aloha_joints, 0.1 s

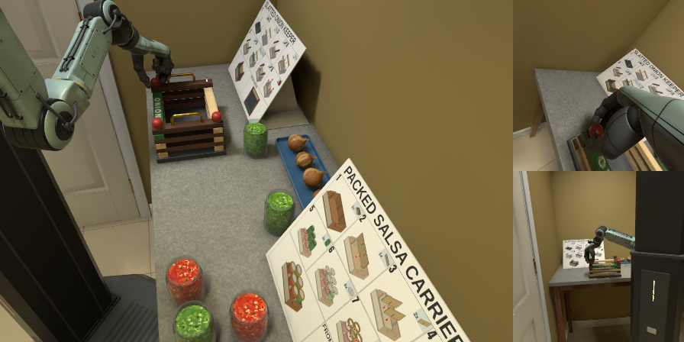R joints -106 5 106 -20 -79 33, -17 510 137, -1 0 -100, 31 95 0, 25, tips 18 33 149, 31 78 149, 7 78 150, -13 52 67. Torso joints 828. Base. Camera 674 -303 711, -28 68 -68, 91 40 2
[-1.856, 0.081, 1.853, -0.344, -1.384, 0.570, 0.22, 0.018, 0.033, 0.149, 0.031, 0.078, 0.149, 0.007, 0.078, 0.150, -0.013, 0.052, 0.067, 0.828, 0.000, 0.000, 0.000]

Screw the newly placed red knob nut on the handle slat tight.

[-1.856, 0.081, 1.853, -0.343, -1.385, 0.571, 0.30, 0.019, 0.029, 0.149, 0.031, 0.082, 0.149, 0.008, 0.084, 0.150, -0.013, 0.051, 0.073, 0.828, 0.000, 0.000, 0.000]
